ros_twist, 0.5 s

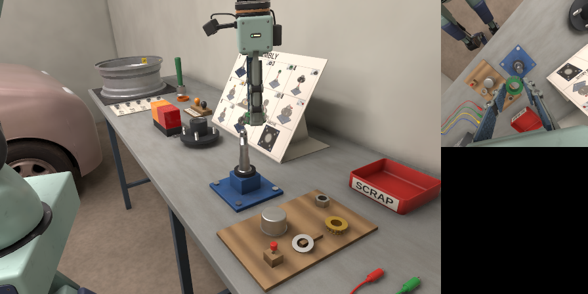R 482 159 209, 0 -1 -100, 20 98 -1, 45. Camera 301 -425 415, 16 89 -42, 98 -20 -6

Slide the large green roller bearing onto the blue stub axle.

twist: {linear: {x: -0.029, y: 0.045, z: -0.035}, angular: {x: 0.00, y: 0.00, z: 0.00}}
gripper: {position: 0.035}
